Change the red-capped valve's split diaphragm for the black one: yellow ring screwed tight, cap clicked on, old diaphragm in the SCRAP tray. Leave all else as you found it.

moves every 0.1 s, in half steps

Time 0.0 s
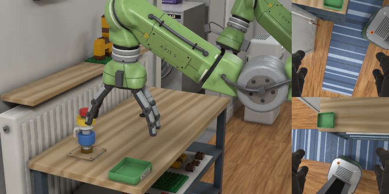C518 R548596588461591484531529590126t518426647i518574647m482574647r482426647e624579563 L487598507495599509597507476126t518574647i518426647m482426647r482574647e553569485

R497504503 L496504505
B504500503
B513499510
B526499521
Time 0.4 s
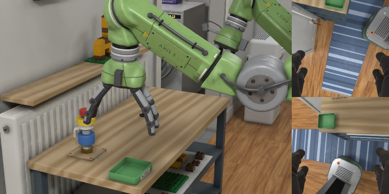C518 R545595588461591484530529591126t518426647i518574647m482574647r482426647e621579565 L486597506494599509597508477126t518574647i518426647m482426647r482574647e552569486

B538499530
B548499537
R487510510 L486512507 B554499541
B555499543
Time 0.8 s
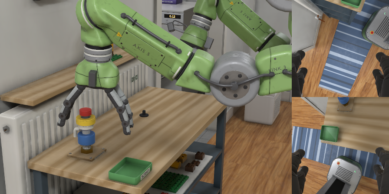C518 R524596593463591480521529593126t518426647i518574647m482574647r482426647e601579577 L472598506494599508599507486126t518574647i518426647m482426647r482574647e540569492

B552500541
B545500536
B536500529
B524499520
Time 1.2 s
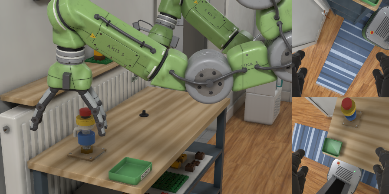C518 R498596595465591476510529595126t518426647i518574647m482574647r482426647e580579587 L457598503493599507600507498126t518574647i518426647m482426647r482574647e528569496

B511499509
hold
hold
L499502502
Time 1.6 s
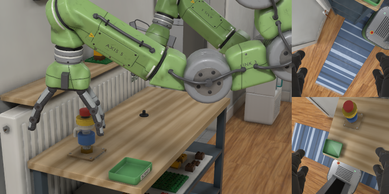C518 R498595595465591476509529595126t518426647i518574647m482574647r482426647e577579588 L457598502492599507600508499126t518574647i518426647m482426647r482574647e527569496

hold
hold
hold
hold
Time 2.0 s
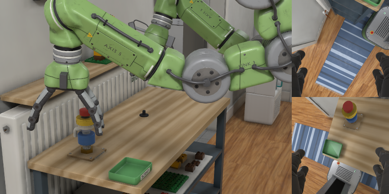C518 R497596595466591476510529595126t518426647i518574647m482574647r482426647e576579589 L456598503493599507600507499126t518574647i518426647m482426647r482574647e526568496

hold
hold
R497502501 L497504503497542503500t500495500i500505500m500505500r500495500e533496495
L494504504493586506500t500489500i500511500m500511500r500489500
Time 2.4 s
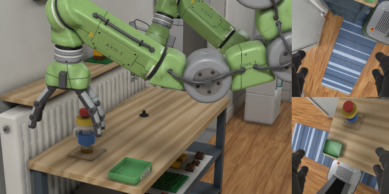C518 R498595595465591476510529595126t518426647i518574647m482574647r482426647e576579589 L457598502493599507599508488126t518573647i518427647m482427647r482573647e526568496

L492506503492606508500t500488500i500512500m500512500r500488500e536492494
L493506501492606508500t500490500i500511500m500511500r500489500e536498494
L494506499492606508500t500493500i500511500m500511500r500489500e533500495
L496506500492606508500t500495500i500511500m500511500r500489500e533496495
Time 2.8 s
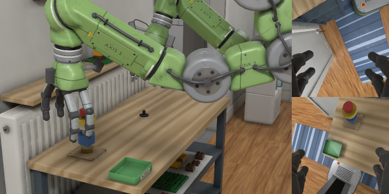C518 R497595595465591476510529595126t518426647i518574647m482574647r482426647e576579589 L456598503492599507563510423102t518559647i518442647m482442647r482558647e526568496

L496506500492606508500t500495500i500511500m500511500r500489500e536494494
L497506503490606507500t500494500i500511500m500511500r500489500e535494496
L495506502490606507500t500493500i500504500m500504500r500496500e535496496
L495508502492608508500t500492500i500504500m500504500r500496500e533498495
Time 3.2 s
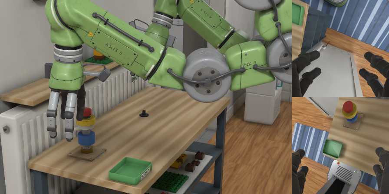C518 R497595595465591476510529595126t518426647i518574647m482574647r482426647e576579589 L457598503492599507482505402081t518551647i518454647m482454647r482546647e526568497

L493506501492608508500i500500499m500500499r500500499e536496494
L494506504492606508500t500491500i500520498m500520498r500480498e535494496
L495508515493598506500t500501500i500502500m500502500r500498500e534494498
R497506503 L496510533491592505500t500500499i500502500m500502500r500498500e532498501
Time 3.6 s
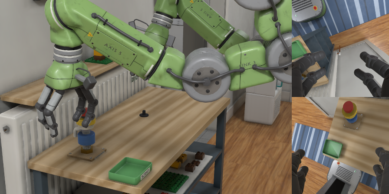C518 R497595595465591476510529595126t518426647i518574647m482574647r482426647e576579589 L456598504493599507421499439067t518545647i518463646m482463646r482537646e526568497

L494514563491596505500t500500499i500492501m500492501r500508501e527498508
Re532500486 L493518589492604503500t500498500i500495500m500495500r500505500e521502512
L492520606494610504500e516498518
L491522614494612504500e513492521
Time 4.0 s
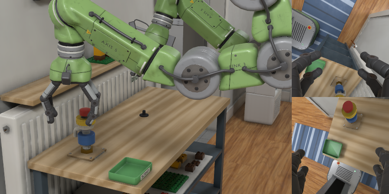C518 R497596595465591476510529595126t518426647i518574647m482574647r482426647e576579589 L456600523495600506401495511072t518544647i518456647m482456647r482544647e523568501

L491522619494612504500e509488524
L492522621494612504500
L492522621497612503500
L493522619497612503500
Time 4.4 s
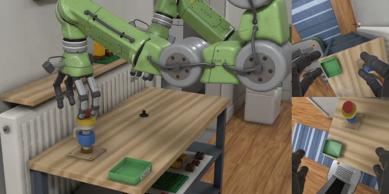C518 R497595595465591476510529595126t518426647i518574647m482574647r482426647e576578589 L456603547498600504440495580072t518544647i518456647m482456647r482544647e517565511

L490522620497612503500
L492522621497612503500
L491522623497612501500
L489522622497612501500
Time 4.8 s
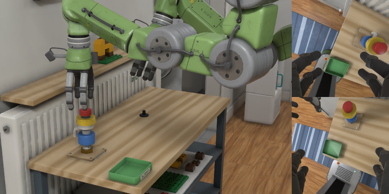C518 R497595595465591476510529595126t518426647i518574647m482574647r482426647e576578589 L455607572500600501516499599072t518544647i518456647m482456647r482544647e510560524

L489524622499612502500
L490528620499606502500
L490544607500574500500
L489558589500538500500
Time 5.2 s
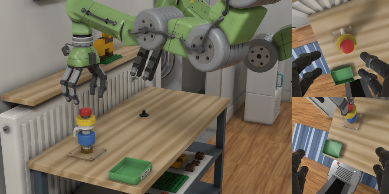C518 R497595595465591476510529595126t518426647i518574647m482574647r482426647e576578589 L455611592500600499569500572072t518544647i518456647m482456647r482544647e503553540

L489560559502514501500
L490546533
L489530515
hold
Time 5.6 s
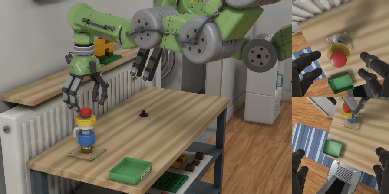C518 R497595595465591476510529595126t518426647i518574647m482574647r482426647e576578589 L455619599500600500574500567072t518544647i518456647m482456647r482544647e501554545

hold
hold
hold
L490508507
L490514507t500495500i500505500m500505500r500495500
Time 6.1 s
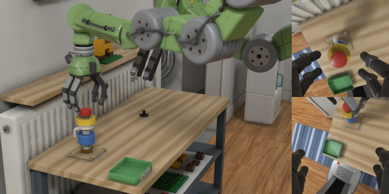C518 R497596595465591476510529595126t518426647i518574647m482574647r482426647e576578589 L455619599500600500574500568072t518544647i518456647m482456647r482544647e501554545

L489524506
L489540506t500495500i500505500m500505500r500495500
L487556505t500495499i500508499m500508499r500492499
L489560506t500482497i500526495m500526495r500474495
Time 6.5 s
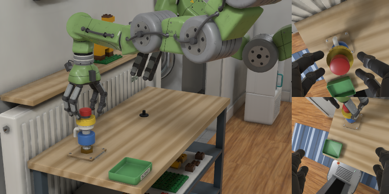C518 R497595595465591476510529595126t518426647i518574647m482574647r482426647e576578589 L454627598500600500574500568058t518537646i518464646m482464646r482536646e501556545

L489550506t500495499i500507499m500507499r500493499
L490532509t500504501i500495501m500495501r500505501
L490526507t500509501i500489502m500490502r500509502
Li500490501m500491501r500508501
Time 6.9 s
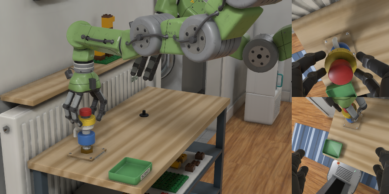C518 R497596595465591476510529595126t518426647i518574647m482574647r482426647e576578589 L454631598500600500574500568058t518537647i518464647m482464647r482536647e500558545

Lt500502500i500496500m500497500r500503500
Li500500499
Lt500499500i500502500r500499500
L491508509
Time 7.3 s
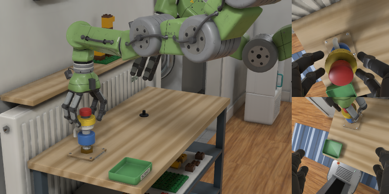C518 R497595595465591476510529595126t518426647i518574647m482574647r482426647e576578589 L454632598500600500574500568060t518538646i518462646m482462646r482538646e500558545

L489510510
hold
hold
hold
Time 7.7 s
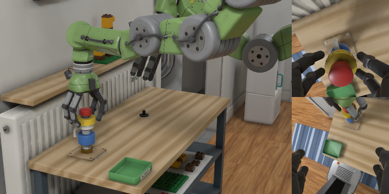C518 R497596595465591476510529595126t518426647i518574647m482574647r482426647e576578589 L454632598500600500574500568059t518538646i518463646m482462646r482537647e500558545

hold
Lt500497500i500503500m500503500r500497500
L492508508t500492500i500508500m500508500r500492500
L492508508500498500500t500488500i500512500m500512500r500488500
Lt500496500i500504500m500504500r500496500
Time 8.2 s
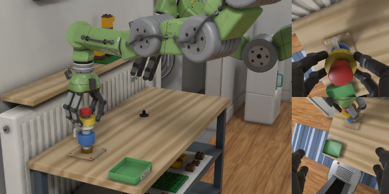C518 R497595595465591476510529595126t518426647i518574647m482574647r482426647e576578589 L454632598500600501573500568044t518530647i518470647m482470647r482530647e501558545

L490508509500498500500t500488497i500517496m500517496r500483496
L490508509500496500500t500471488i500540481m500540482r500459481
L490508509500486500500t500457476i500557461m500557462r500443461
L490508509500472500500t500456474i500557458m500557459r500442458
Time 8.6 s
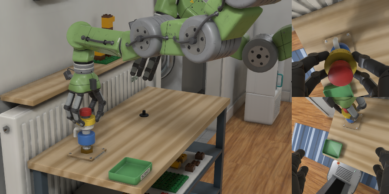C518 R497596595465591476510529595126t518426647i518574647m482574647r482426647e576578589 L454632598500600501568500573038t519527645i518473645m482473645r482527645e501559545

L490506509500438500500i500557460m500556461r500443460
L490506509500406500500t498458476
L490504509500388500500
L488504508500384500500
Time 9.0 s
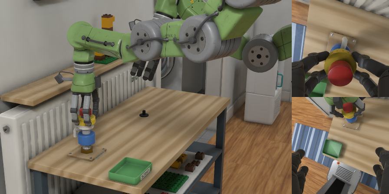C518 R497595595465591476510529595126t518426647i518574647m482574647r482426647e576578589 L454632598499600500519500598038t519527645i518473645m482473645r482527645e501561545

L488506508500384500500
L490504509500384500500
L490504509500384500500
L490506509502384501500
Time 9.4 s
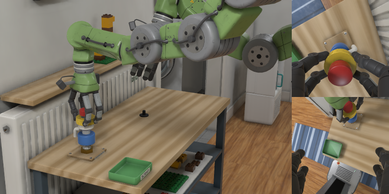C518 R497596595465591476510529595126t518426647i518574647m482574647r482426647e576578589 L454632598500600500432500573038t519526645i518473645m482473645r482527645e501563545

L490504507502384501500
L490504507500384500500
L490506507500384500500
L490504507500384500500
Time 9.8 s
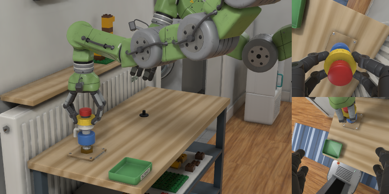C518 R497596595465591476510529595126t518426647i518574647m482574647r482426647e576578589 L454632598500600500400500508038t519526645i518472645m482473645r482527645e501565544

L490504507500384500500
L490504507500384500500
L490504507500386500500
L490504507500386500500
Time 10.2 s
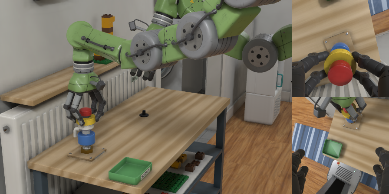C518 R497596595465591476510529595126t518426647i518574647m482574647r482426647e576578589 L454632598500600500434500425038t519526645i518473645m482473645r482527645e501567544

L490504509500384500500
L490504509500384500500
L490504509499384502500
L490504509499384502500
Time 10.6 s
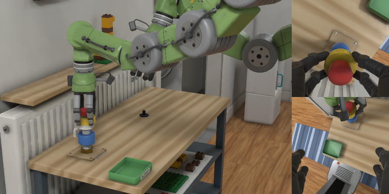C518 R497595595465591476510529595126t518426647i518574647m482574647r482426647e576578589 L454631598500600500501500400038t519527645i518473645m482473645r482527645e501568544

L490504509500384500500
L490504509500384500500
L490504509500384500500
L490504509500392500500
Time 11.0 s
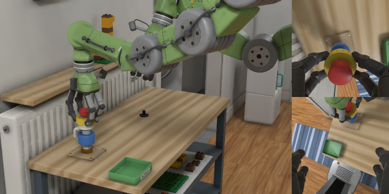C518 R497596595465591476510529595126t518426647i518574647m482574647r482426647e576578589 L454631598500600500581500441038t519527645i518473645m482473645r482527645e501569544

L490506509500432500500
L490506509500474500500
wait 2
Lt499467484i501547474m501547474r501453474
Lt500488497i500519495m500518495r500482495
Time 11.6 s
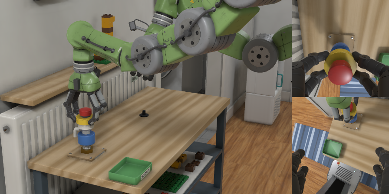C518 R497595595465591476510529595126t518426647i518574647m482574647r482426647e576578589 L454631598500600500592500460039t519527645i518473645m482473645r482527645e501569544

Lt500501500i500500501m500500501r500500501
L490506507499504502500t500501500i500499500m500499500r500501500
L490508507498508499500t500501500i500498500m500498500
L490508507498516499500t500501499i500498499m500498499r500500499
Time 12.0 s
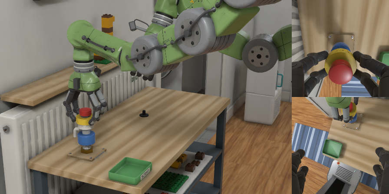C518 R497595595465591476510529595126t518426647i518574647m482574647r482426647e576578589 L454631598500600500590500457045t520530646i518470646m482470646r482531646e501569544

L490508507498550499500t499505500i500495500m500494500r500505500
L490510507500586500500t499508500i500493500m500492500r500507500
L490510507500604500500t499508501r500507500
L493512506498608499500t499504501r500504500
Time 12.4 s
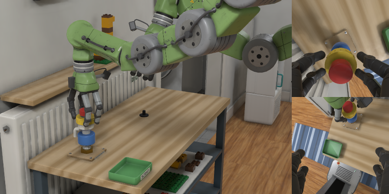C518 R497596595465591476510529595126t518426647i518574647m482574647r482426647e576578589 L454631598499600501550501413059t519538646i518464646m482463646r482537646e501569544

L492508508498608499500t500500501m500499501
Re530502487 L492508508498608499500r500500501e524512485
L490508507498608499500
L490510509500608500500r500499500
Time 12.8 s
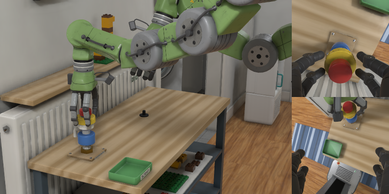C518 R497595595465591476510529595126t518426647i518574647m482574647r482426647e576578589 L454631598500600500475500403059t519537647i518463646m482462647r482538647e501567544

L490512507500608500500
L490508507500608500500
L492508508497608501500
L491508509497608501500
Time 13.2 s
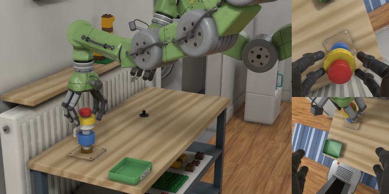C518 R497596595465591476510529595126t518426647i518574647m482574647r482426647e576579589 L454631598500600500420500440059t519537647i518463646m482463647r482537646e501566544

L491510509498608499500
L490508509500608500500
L490508507500608500500
L490508507500608500500
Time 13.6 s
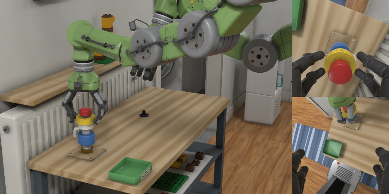C518 R497596595465591476510529595126t518426647i518574647m482574647r482426647e576579589 L454631598500600500401499513059t519537647i518463646m482463647r482537646e501565544

L490510507498608499500
L490508509497608501500
L491508509500608500500
L491508509500608500500
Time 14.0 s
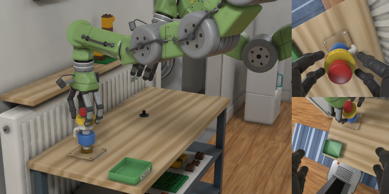C518 R497596595465591476510529595126t518426647i518574647m482574647r482426647e576579589 L454631598500600500447500585059t519537647i518463646m482463647r482537646e501563545

L490510507500608500500
L490508509500608500500
L490510507498608499500
L490508509499608502500
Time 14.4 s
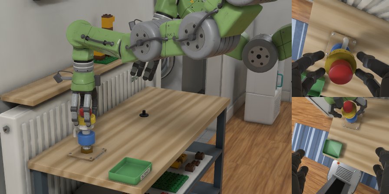C518 R497595595465591476510529595126t518426647i518574647m482574647r482426647e576579589 L454631598500600500521500598059t519537647i518463646m482463647r482537646e501561545

L491510509500608500500
L492510508498608499500
L490508509498608499500
L490508509500608500500
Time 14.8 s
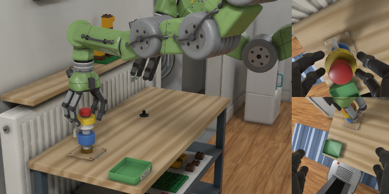C518 R497595595465591476510529595126t518426647i518574647m482574647r482426647e576579589 L454631598500600500584500555059t519537647i518463646m482463647r482537646e501559545

L490510509500606500500
L490510507500600500500
L490508509500564500500
L490508509500526500500
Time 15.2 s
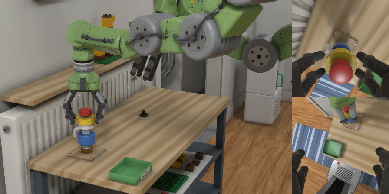C518 R497595595465591476510529595126t518426647i518574647m482574647r482426647e576579589 L454631598499600501600501503059t519537647i518463646m482463647r482537646e501558545

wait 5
L490510509
hold
hold
L491510509
hold
Lt500494500i500505501m500506500r500495500
L491508509498498499500t500489500i500511501m500511500r500489500
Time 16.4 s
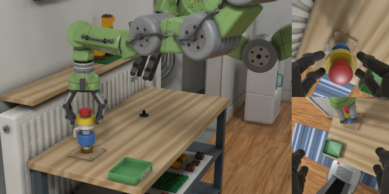C518 R497595595465591476510529595126t518426647i518574647m482574647r482426647e576579589 L454631598499600501600501501057t519536647i518463646m482463647r482536646e501558545

L491508509498496499500t500488500i500512500m500512500r500488500
L491508511500496500500t500494499i500508499m500509498r500492499
L490510509500492500500t500480493i500529490m500530489r500471490
L490510509500484500500t500463482i500550472m500551471r500450472
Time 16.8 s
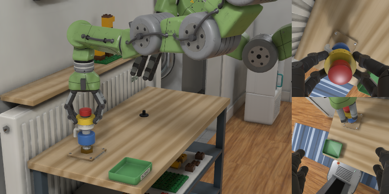C518 R497595595465591476510529595126t518426647i518574647m482574647r482426647e576579589 L454631598499600500600501504042t519528647i518471647m482471647r482529646e500557545

L490508509500464500500t500455473i500559457m500559457r500441458
L490506509500434500500t499457474i500557459m500558458
L489506510500410500500t498458476i500556461m500557460r500444461
L489506510500398500500t498459477m500556461
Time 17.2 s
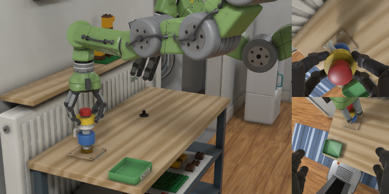C518 R497596595465591476510529595126t518426647i518574647m482574647r482426647e576579589 L454631598500600500589500545038t520526645i518473646m482473646r482527646e501559545

L490506509500394500500r500445462
L490506509500392500500
L490506509500392500500
L490506509502392501500
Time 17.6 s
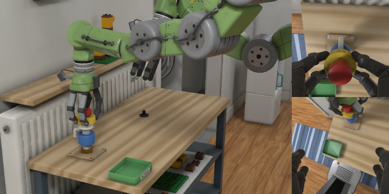C518 R497596595465591476510529595126t518426647i518574647m482574647r482426647e576579589 L454631598500600500541500591038t520526645i518472646m482472646r482527646e501561545

L490506509502392501500
L490506509500392500500
L490506509500392500500
L490506509500394500500
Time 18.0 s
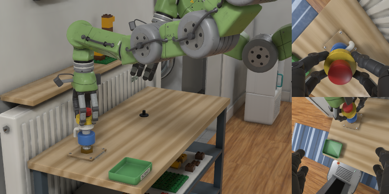C518 R497596595465591476510529595126t518426647i518574647m482574647r482426647e576579589 L454631598500600500457500590038t520526645i518472646m482472646r482527645e501563545

L490506509500394500500
L490506509500392500500
L490506509502392501500
L490506509502392501500
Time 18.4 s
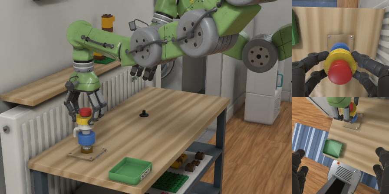C518 R497595595465591476510529595126t518426647i518574647m482574647r482426647e576579589 L454631598500600500406500534038t520526645i518472646m482472646r482527645e501565544

L490504509500392500500
L491506509498392499500
L491506509499392502500
L491504509499394502500
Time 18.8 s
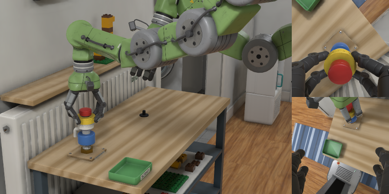C518 R497596595465591476510529595126t518426647i518574647m482574647r482426647e576579589 L454631598500600500409500458038t520526645i518472646m482473646r482527645e501566544

L490504509500394500500
L490506509500392500500
L490504509500392500500
L490504509500392500500
